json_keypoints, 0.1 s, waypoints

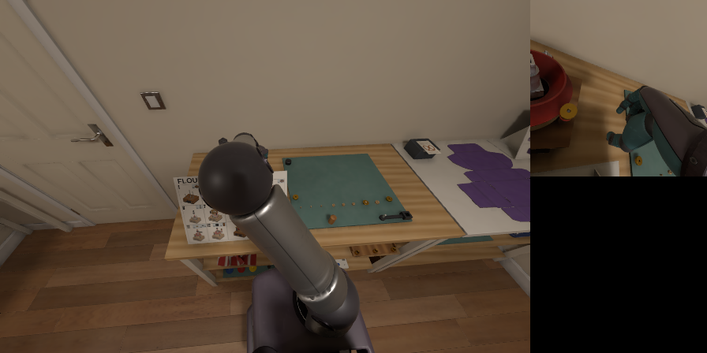R 587 151 182, 1 0 -100, 92 -40 0, 24, tips 15 20 124, 15 74 125, 6 44 74, -10 41 66, -22 39 59. Base. Camera 19 149 759, 65 -5 -76, -8 -100 0
{"arm": {"points": [586.3, 150.1, 302.2, 566.8, 159.4, 182.1, 607.0, 141.9, 182.3], "thumb": [15.1, 20.1, 124.4], "index": [15.1, 74.1, 125.4], "middle": [6.1, 43.7, 74.0], "ring": [-10.0, 40.7, 65.8], "little": [-21.5, 39.2, 59.5]}, "base": [0.0, 0.0, 0.000]}

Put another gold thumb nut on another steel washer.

{"arm": {"points": [574.2, 83.2, 301.0, 554.3, 92.1, 181.0, 595.0, 75.7, 181.1], "thumb": [14.9, 19.6, 123.9], "index": [15.0, 74.1, 125.3], "middle": [5.8, 44.0, 73.2], "ring": [-10.0, 40.7, 66.0], "little": [-20.9, 38.9, 59.2]}, "base": [0.0, -0.1, 0.000]}
